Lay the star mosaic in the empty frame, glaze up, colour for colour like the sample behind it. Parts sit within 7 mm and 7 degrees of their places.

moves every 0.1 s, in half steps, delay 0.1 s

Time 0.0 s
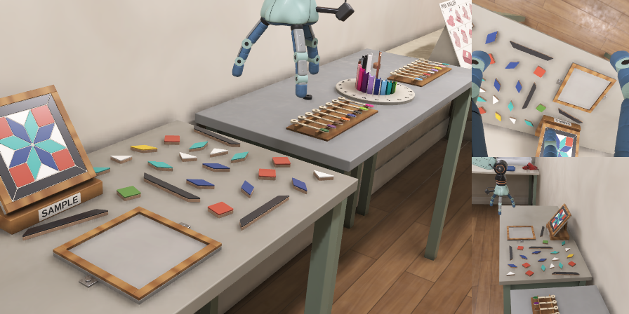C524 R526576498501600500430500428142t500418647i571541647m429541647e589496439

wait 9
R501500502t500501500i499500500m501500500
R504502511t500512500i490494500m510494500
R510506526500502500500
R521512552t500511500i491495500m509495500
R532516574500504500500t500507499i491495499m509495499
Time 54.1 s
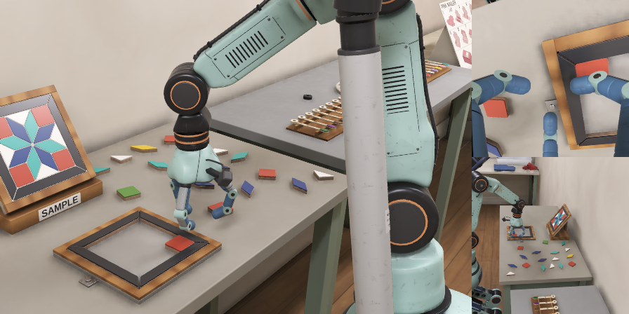C524 R495643494509600501402509483050t500467634i529516634m472516634e562531484

R551500603501498502500
R552500605501496502500
R551500603501496504500
R552500605
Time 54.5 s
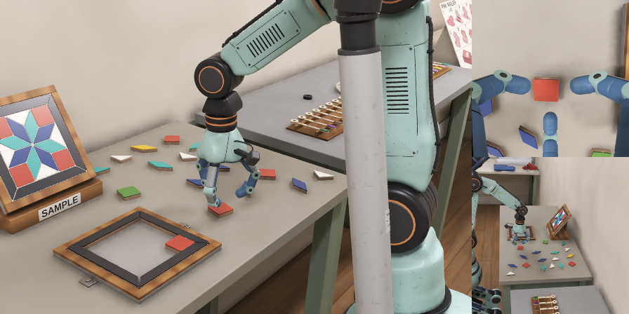C524 R507643520505600500402505480050t500467634i529516634m472516634e564531482

R552500605503498501500
R552500605503498503500
R552500605503498503500
R548502602501496502500
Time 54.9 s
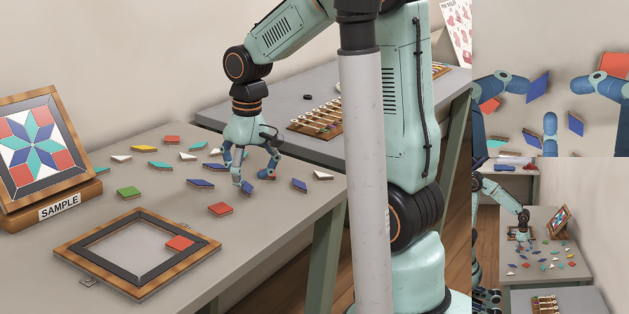C524 R517643539503600500402503479050t500467634i529516634m472516634e560532485

R546508594501496502500
R537518578503498503500
R526532552503500503500
R513540529501500502500
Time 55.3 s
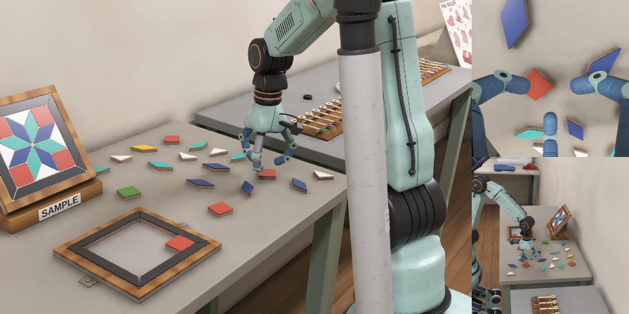C524 R525646558500600500403500477050t500467634i529516634m472516634e556534494

R504540511
R501530502
R500514500
hold
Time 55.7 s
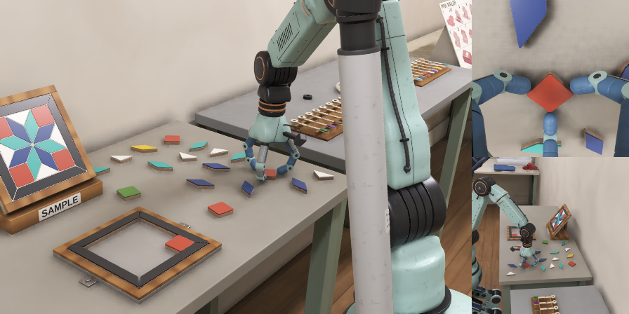C524 R526653560500600500403500477050t500467634i529516634m472516634e554536498

R500500500
hold
Rt500505499i496498499m504498499
hold
Ri496498499
Rt500499500i495497499
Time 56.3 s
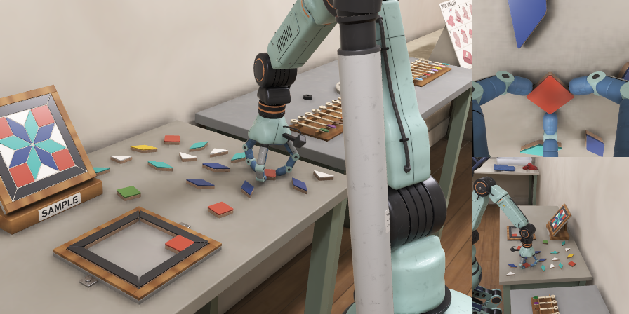C524 R526653560500600500403500477043t500471633i526515633m474515634e554536498

Ri497498499m503498498
Rt500501499i495497497m506496496
Rt500503498i494497496m508495495
Rt500503499m508496497
Rm507497498
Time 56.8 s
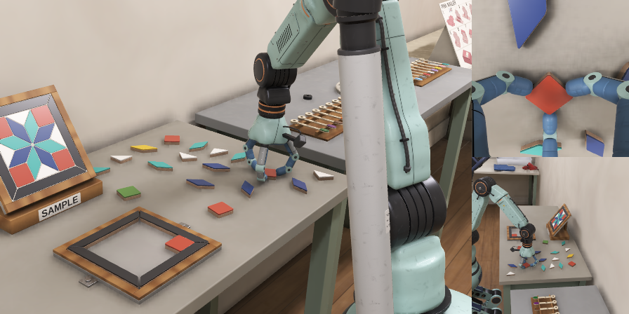C524 R526653560500600500403500477041t500470633i524513632m475513632e554536498

hold
R500496500t500503499i494498498
R500488500
R495476493
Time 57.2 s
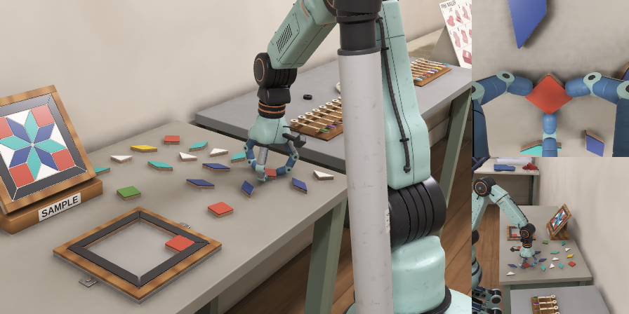C524 R526653560500600500403500477041t500470633i524513632m475513633e554535497

R485464482500504500500
R469462462500508500500
R451466442500514500500
R435476424500518500500
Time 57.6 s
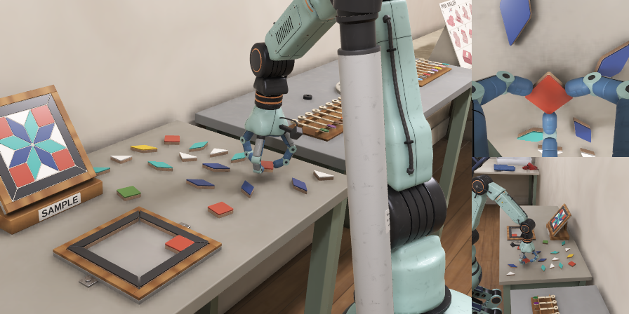C524 R522646554500600500402500481041t500470633i524513632m475513633e557533490

R427490412498520501500
R425500406498522501500
R423500407498522501500
R420500406496522501500
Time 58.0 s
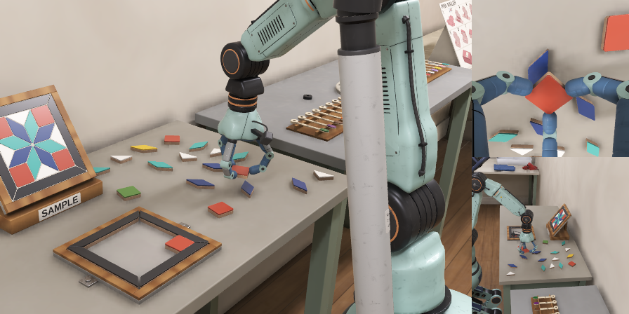C524 R506643535500600501400501497041t500470633i524513632m475513633e559532485

R420502406496522501500
R422502405498522501500
R422500405499522503500
R422500405499522503500
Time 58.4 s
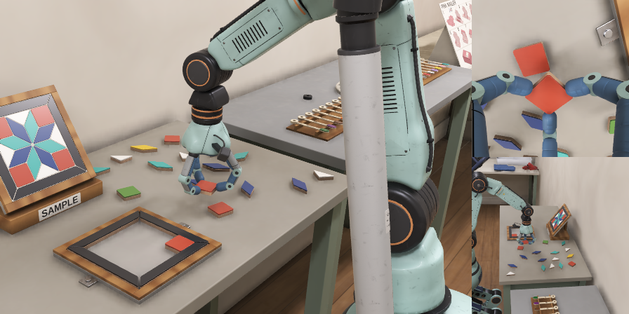C524 R487643512500600501401500516041t500470633i524513632m475513633e556533486

R420502406496522501500
R424504409496520501500
R431504417498518501500
R443512432498516501500
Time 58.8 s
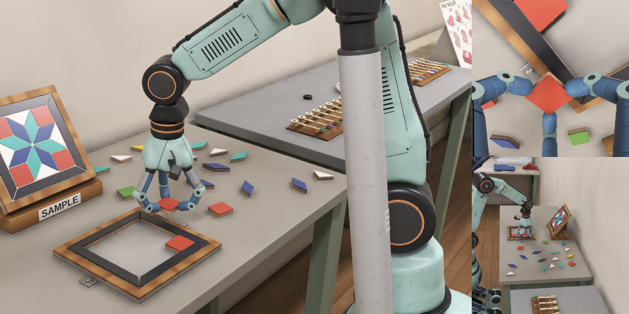C524 R471643492501600501405500530041t500470633i524513632m475513633e546536486

R459528453498512501500
R478534474
R490528491
R499518498499500503500
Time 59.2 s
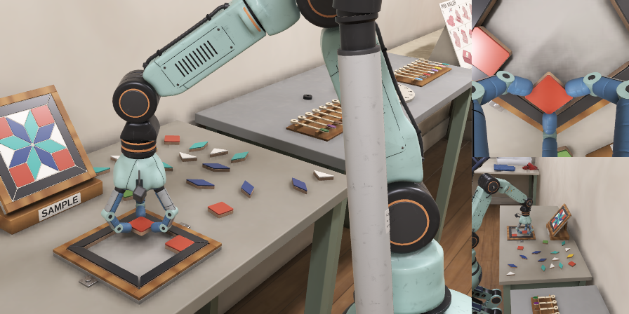C524 R465649486501600501407500535041t500470633i524513632m475513633e538538485

R500512500
R500508500
hold
hold
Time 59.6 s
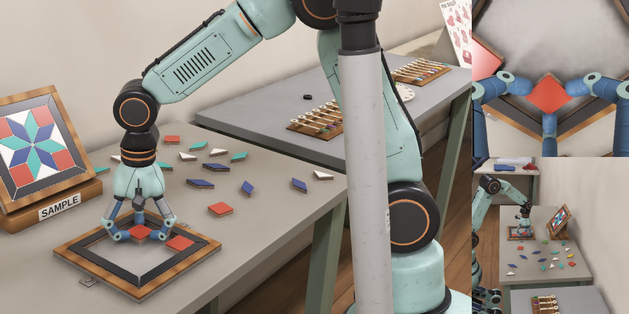C524 R465651485500600500407500536041t500470633i524513632m475513633e538539485

hold
Rt500502499i497499499m504499499
Rt500501500i499500500m501500500
Rt500498500i502501500m498501500
Ri501501500
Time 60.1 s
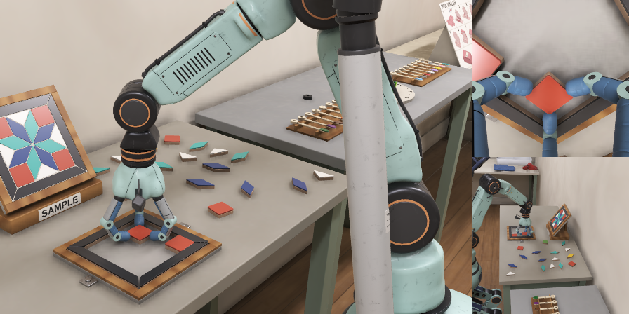C524 R465651486500600500407499536043t500469633i525513632m474514633e538539485

hold
hold
R501496502508500499500
R500492504522500501500
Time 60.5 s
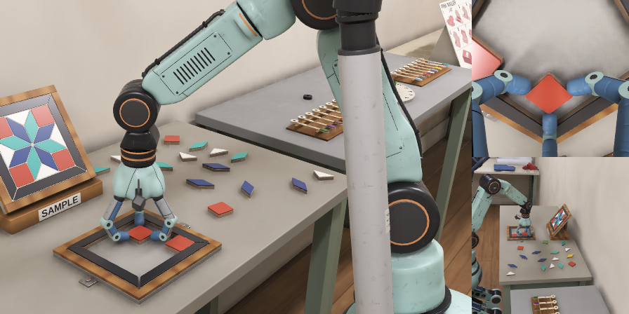C524 R465651486500600502406499535045t500468633i526514632m473514633e538539485

R498490511524500502500t500501500
R496494525513500501500i501501500
R495498534
R495500534
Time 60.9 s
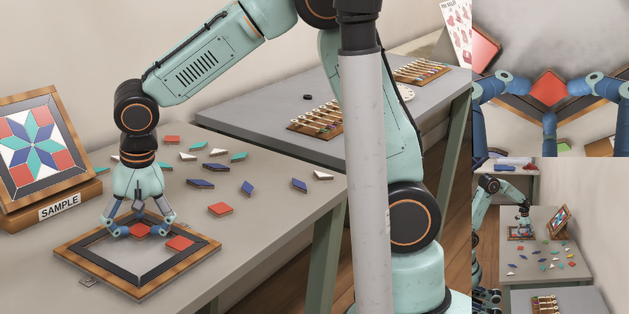C524 R465650491499599513406494535045t500468633i526514632m473514633e538538484

R496500523
R498500511
R500500504i497499499m503499499
Rt500503499i494497498m506498498
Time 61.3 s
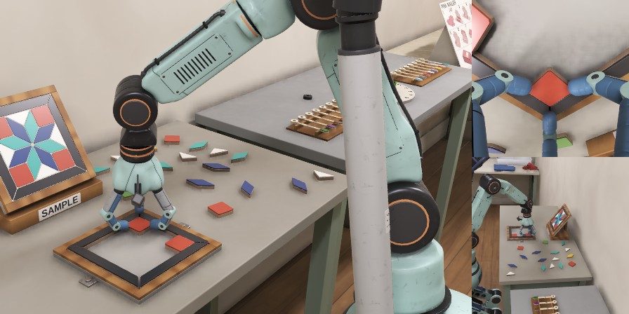C524 R464650494499599513406494535045t500469633i527515632m474514633e538539485

R500498500t500499500i500501500m501501500
R501494497t500502499i497499499m502499499
R501492497t500502499i496498498m502499499
Rt500501500i501500501m497501501
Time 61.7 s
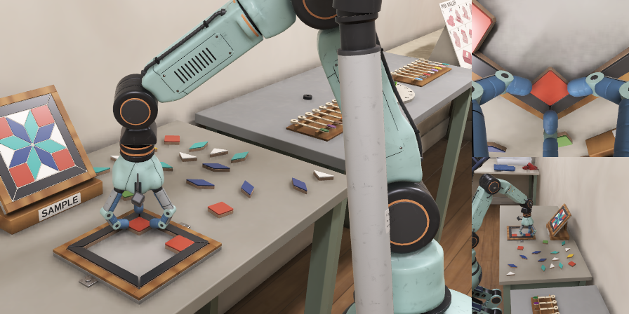C524 R464649494499599513406494535041t500470632i524514632m477513631e538538485

Ri502501501
hold
hold
R500492500498500501500t500497501i503502501m497502501
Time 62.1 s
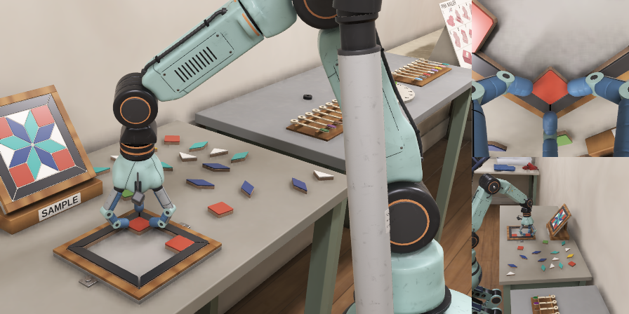C524 R464648494499599513407494535044t500470633i526515633m474515633e538538485

R501482502
R501478515498500501500
R502480533497498499500
R502488563496496500500
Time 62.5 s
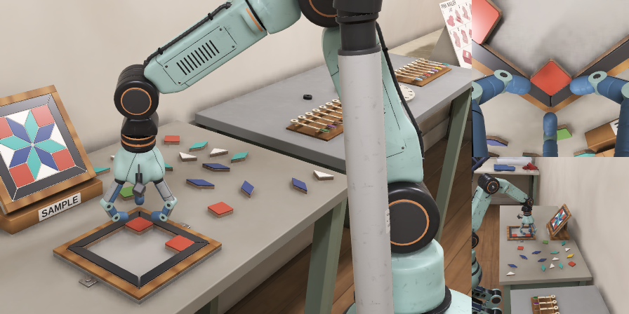C524 R464644497499599512406495535050t500467634i528516633m471516633e540538486

R502496591496496500500
R504500609497496499500
R503500618499494498500
R505500622499494498500
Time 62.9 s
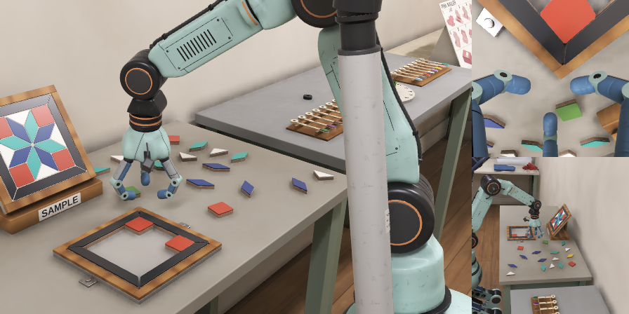C524 R465644519499600508405496531050t500467634i528516633m471516634e539539491

R505498622498494501500
R505500622498494501500
R505500622499494498500
R505500622499494498500
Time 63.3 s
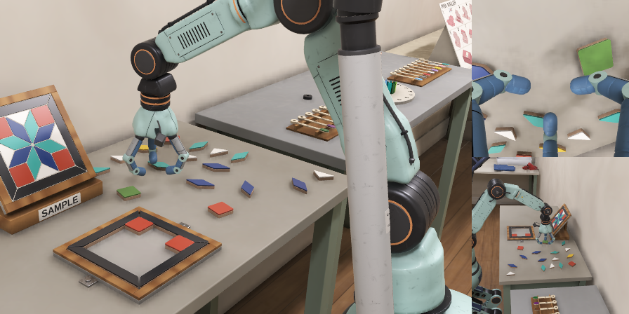C524 R466644546499600506404498527050t500467634i528516633m471516634e534545501

R503500623500494500500
R505500622498494501500
R504500620498494501500
R504500620500494500500
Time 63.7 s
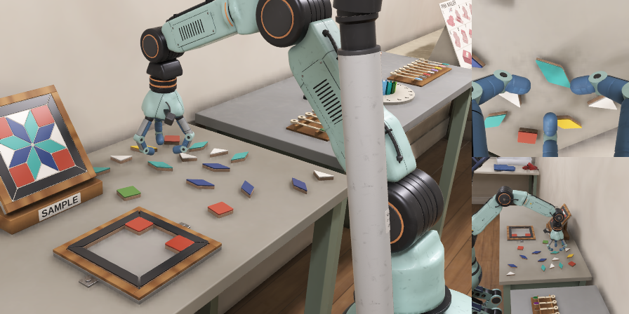C524 R466644573499600503403498522050t500467634i528516633m471516634e528554515

R504500620499494498500
R504504614497494499500
R504510603498496501500
R502524574500498500500
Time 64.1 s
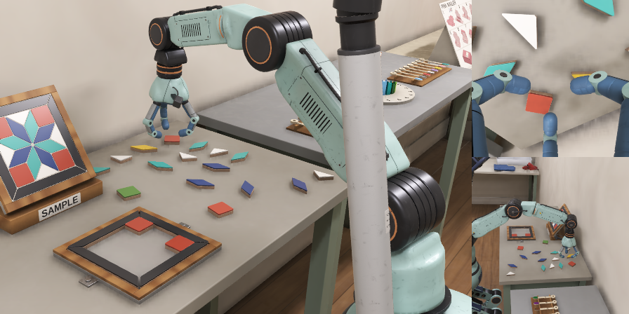C524 R467645597500600501402500519050t500467634i528516633m471516634e524572531

R501536544500498500500
R499540520
R498536507
R498522501
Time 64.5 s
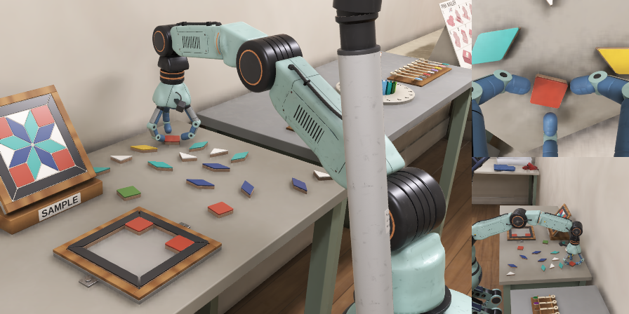C524 R467653603500600500402500518050t500467634i528516633m471516634e522581536

hold
hold
hold
Rt500505499i496497499m505497499
hold
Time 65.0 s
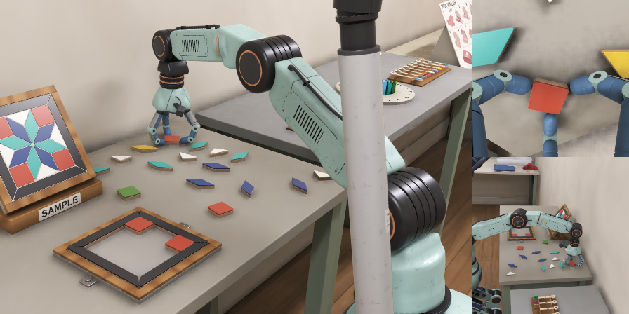C524 R467654603500600501402500518049t500468634i528516633m472516633e522581536

Rm504498499
Rt500497500i499500499m501500499
Rt500499499i496498498m503498498
Rt500502499i494497497m506496497
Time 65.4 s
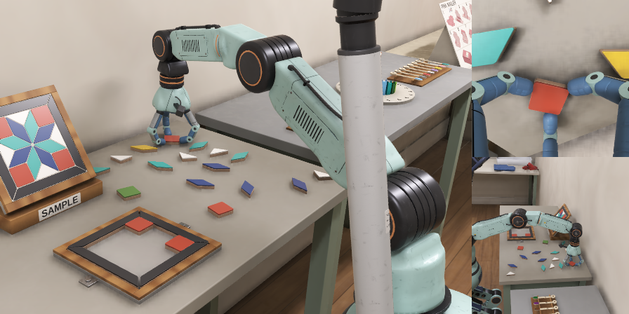C524 R467654603500600501402500518044t500469633i526514632m475515633e522581536

Rt500504499i493496497m507496497
Rm507497497
R500496500t500503498
R500488500
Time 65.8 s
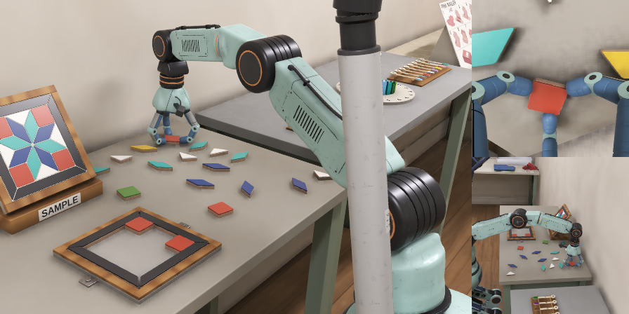C524 R467653603500600500402500518041t500470633i525513632m476513632e522580536

R501476491500498500500
R501464478500496500500t500503499
R501458451500492500500
R500460419500486500500
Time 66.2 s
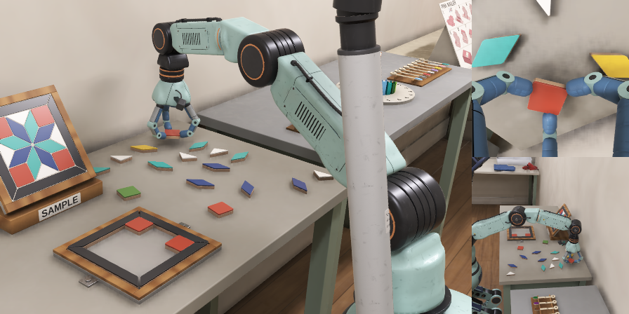C524 R467646596500600501401500513041t500470632i525513632m476513632e523573532

R500472396500482500500
R500488385499480498500
R502498378497478499500
R500500374497478499500
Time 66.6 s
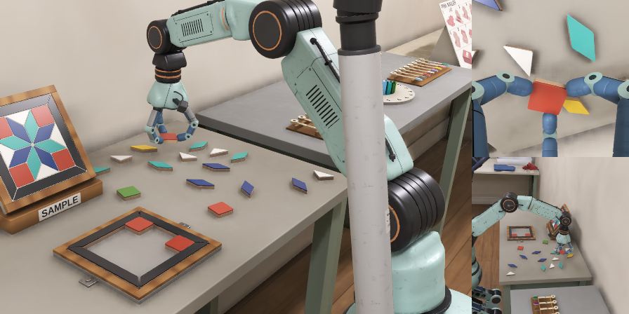C524 R467643574500600501400500499041t500470632i525513632m476513632e528555516

R500500374500478500500
R501500376500478500500
R501500376497478499500
R500500379497478499500
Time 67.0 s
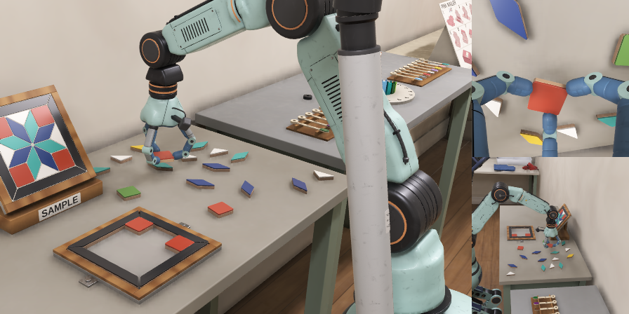C524 R468643543500600501402500481041t500470632i525513632m476513632e535544502

R499500377497478499500
R501500376497478499500
R501500376498478501500
R501500376498478501500
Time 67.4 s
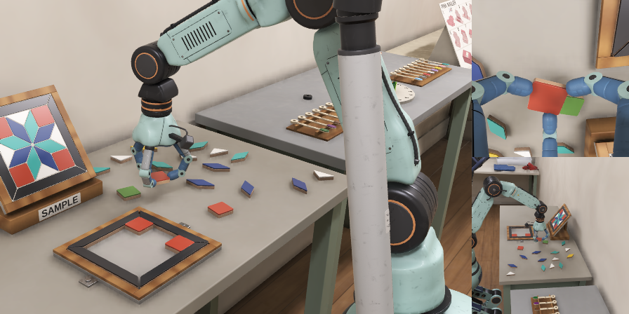C524 R468643519500600501406500466041t500470632i525513632m476513632e541539492

R499500377497480499500
R499500377497478499500
R498502375497478499500
R499500377498478501500
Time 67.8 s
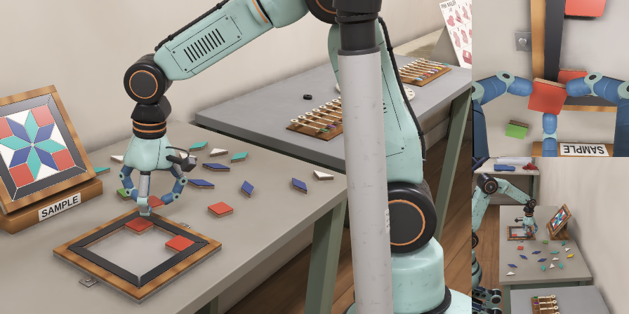C524 R469643492500600501413500451041t500470632i525513632m476513632e544536486

R499502383498480501500
R499504389497480499500
R498514409497484499500
R497526439498490501500
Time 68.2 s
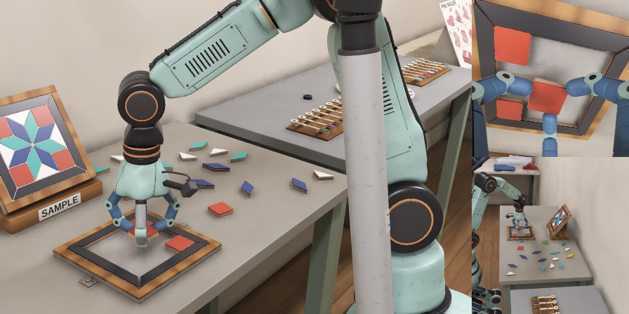C524 R469645468500600501421500439041t500470632i525513632m476513632e542536482

R498530467498494501500
R500526487
R499520498
R499512503
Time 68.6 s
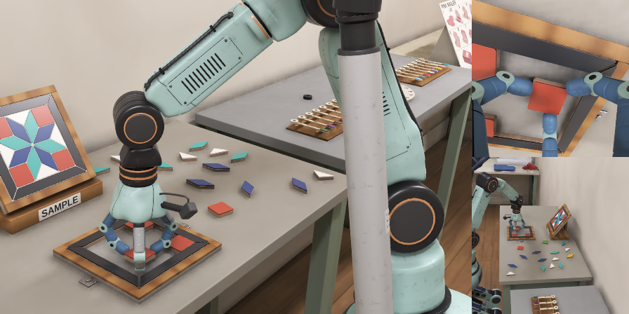C524 R469650464500600500423500437041t500470632i525513632m476513632e539538480

R499506503i493498498m506498498
R500502500
hold
R500500500
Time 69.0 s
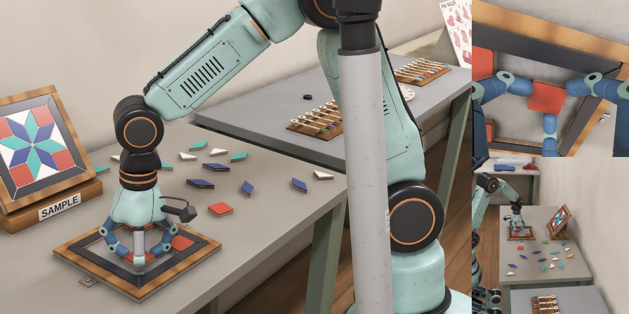C524 R469651464500600500423500437041t500470632i525514632m475513632e539538480

hold
Rt500501500i497499499m504499499
Rt500499500i499500500m501500500
Rt500498500i502501500m498501500
hold
R499498498492500496500
R500492496478500493500
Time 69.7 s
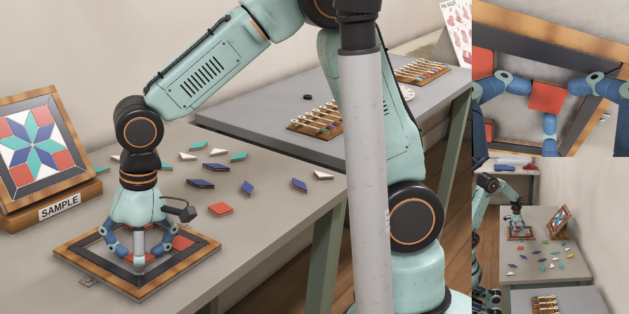C524 R469651464501600496422498437046t500468633i526515632m474514632e538538481

R501490487476500494500t500501500
R503494473487500499500m500501500
R505498466496500500500
R505500468
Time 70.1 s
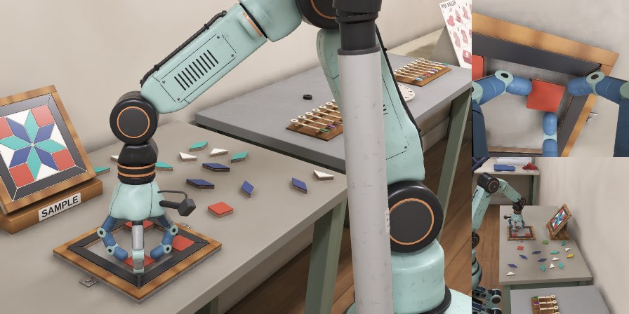C524 R470649459503599487422494437045t500469633i526515632m473515632e538538481

R504500477
R501500487
R500500496
hold
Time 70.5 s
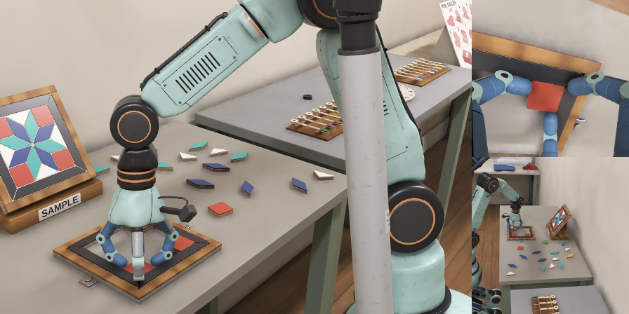C524 R470650455503599487422494437046t500468633i526515632m473515633e538538480

R500498500i499500500m501500500
R501492502t500502499i496498498m504498498
R499492503t500503499i494497498m506497498
R499496503t500503499
Rt500499500i503502501m498501501
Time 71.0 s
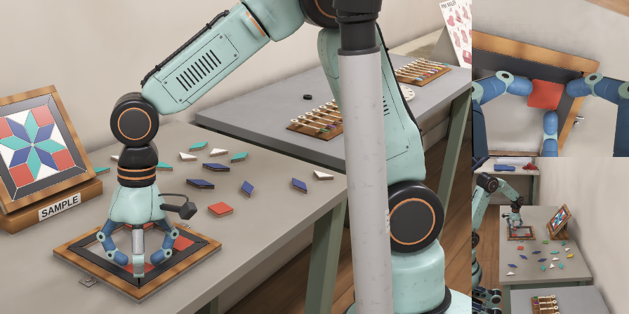C524 R470648456503599487422494437038t500471632i522512631m478513631e539538480

R500500500m496502502
hold
R500496500t500497502i504503502m495503502
R500488500503500501500i503502502m497502501
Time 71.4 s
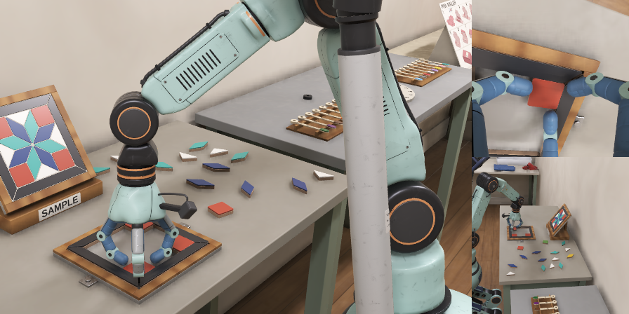C524 R470648456503599487422494437044t500469632i526515632m474515633e539538480

R505480507504500500500
R511476517504498500500
R521480539505494502500
R535490566505492502500
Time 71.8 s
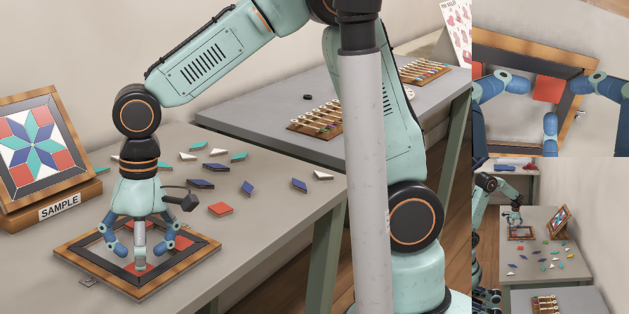C524 R472644459503599489423495436050t500467634i528517634m472516633e544536482

R547498585505488502500
R553500596505486502500
R555500601505486502500
R555500603506486500500
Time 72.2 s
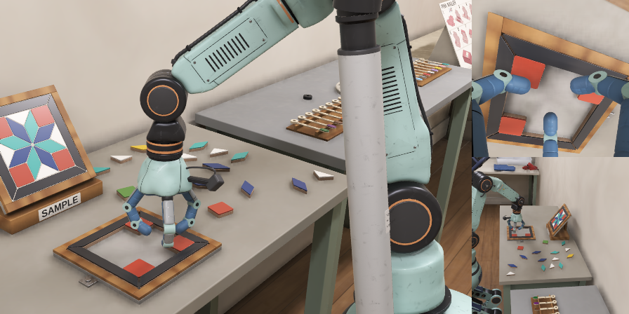C524 R482643478501600492429495429050t500467634i528517634m472516633e555532484

R555500603506486500500
R555500603507486502500
R552502600507486502500
R550506594506488500500
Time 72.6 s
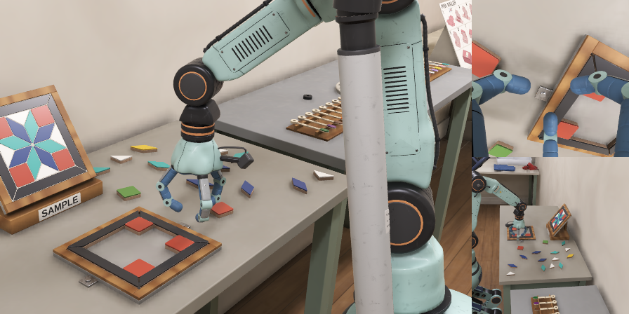C524 R493643500500600496437497422050t500467634i528517634m472516633e563531483

R541518576506490500500
R528532552506494500500
R514540527506496500500
R504540511
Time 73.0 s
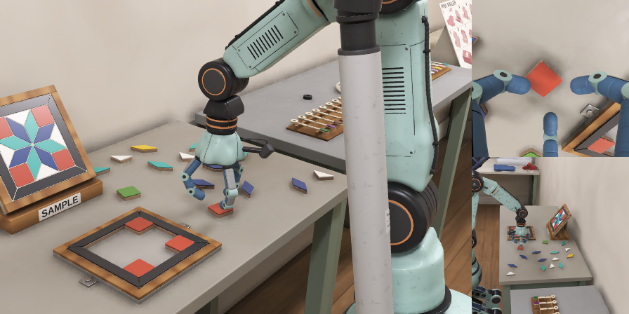C524 R501649515500600499443499418050t500467634i528517634m472516633e561531484

R501530502
R500514500
hold
hold
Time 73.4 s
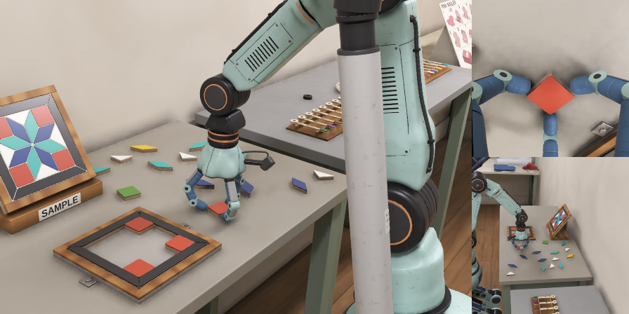C524 R501653515500600500443500418050t500467634i528517634m472516633e559532485

Rt500506499i496497499m504497499
hold
Rm504498499
Rt500497500i497499499m501500499
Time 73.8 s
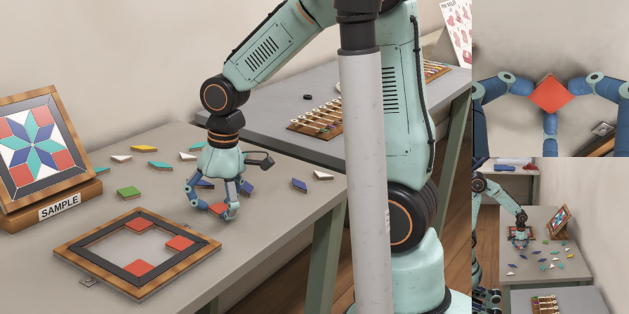C524 R501653515500600500443500418043t500471633i526515633m474515633e559532485

Rt500498499i496498498m503498498
Rt500501499i494497497m506496497
Rt500504498i493496496m507496496
Rm507497497
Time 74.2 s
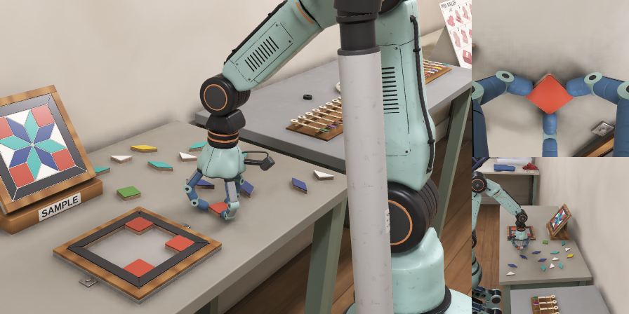C524 R501653515500600500443500418041t500470633i524513632m475513632e559532485

Rt500503499
R500492500
R499482498
R490470491500498500500
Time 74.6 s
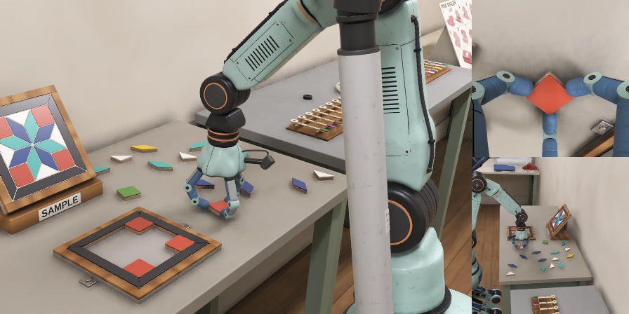C524 R501651515500600500443500418041t500470633i524513632m475513632e560532484

R480462480500496500500
R460464461500494500500
R444472446500492500500
R431484436500490500500
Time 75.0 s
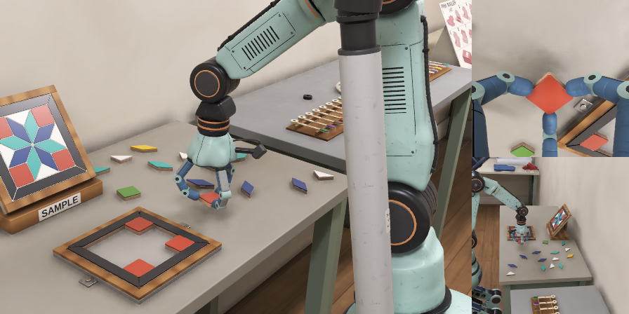C524 R493644507500600501446500416041t500470633i524513632m475513632e561531484

R425496430498488501500
R422500427498488501500
R422500427498488501500
R422500427498486501500
